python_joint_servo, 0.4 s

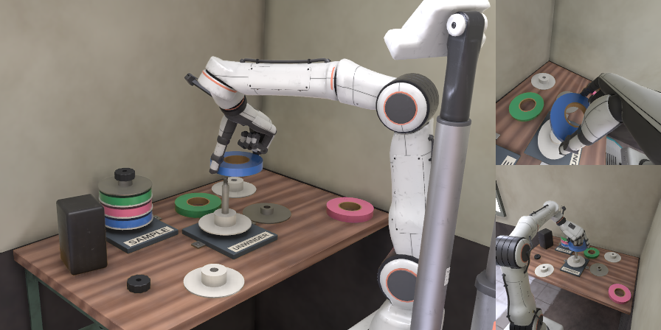R joints -16 1 95 -71 101 84, 587 -10 211, 25 -1 -97, 0 -100 1, 91, tips 21 -10 177, 21 141 178, 9 64 89, -14 61 80, -31 59 72. Torso joints 320. Base. Camera -502 1082 757, 65 -68 -34, -71 -70 2
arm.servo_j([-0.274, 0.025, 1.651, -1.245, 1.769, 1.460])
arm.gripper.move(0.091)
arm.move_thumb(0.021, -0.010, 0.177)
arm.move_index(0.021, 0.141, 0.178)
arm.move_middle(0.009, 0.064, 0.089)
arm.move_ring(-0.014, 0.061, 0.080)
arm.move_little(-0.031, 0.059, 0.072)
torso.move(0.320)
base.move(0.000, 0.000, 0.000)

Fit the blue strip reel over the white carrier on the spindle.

arm.servo_j([-0.294, 0.051, 1.733, -1.184, 1.600, 1.566])
arm.gripper.move(0.075)
arm.move_thumb(0.023, 0.009, 0.180)
arm.move_index(0.022, 0.124, 0.182)
arm.move_ring(-0.014, 0.062, 0.080)
arm.move_little(-0.030, 0.059, 0.072)
